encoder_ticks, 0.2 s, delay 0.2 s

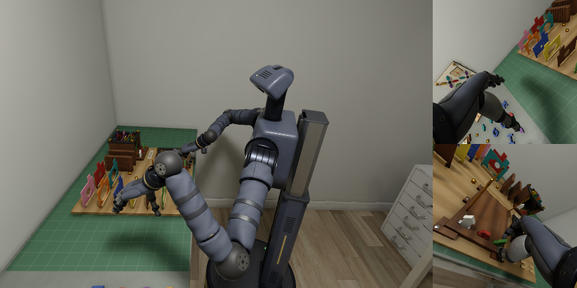R joints 65 45 -86 131 -158 86 -107, 466 -126 61, 16 -12 -98, 97 20 13, 11, tips 15 28 125, 15 65 125, 6 44 73, -10 40 65, -21 39 59. L joints 6 63 35 121 70 -103 14, 407 455 246, 0 0 -100, -100 0 0, 96, tips 15 12 123, 21 -106 124, 4 -106 125, -13 -107 122, -28 -104 102. Torso joints 648. Base. Camera 85 956 784, 17 -87 -46, -97 -23 7
2782,2562,1066,3543,248,3028,827,11,15,28,125,15,65,125,6,44,73,-10,40,65,-21,39,59,2121,2759,2450,3426,2849,873,2203,96,15,12,123,21,-106,124,4,-106,125,-13,-107,122,-28,-104,102,648,0,0,2048

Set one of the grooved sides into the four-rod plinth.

2820,2563,1096,3565,307,3059,815,11,15,29,125,15,65,125,7,44,74,-10,40,66,-21,39,59,2121,2759,2451,3426,2849,873,2203,96,15,12,123,21,-106,124,4,-106,125,-13,-107,122,-28,-104,102,648,0,0,2048
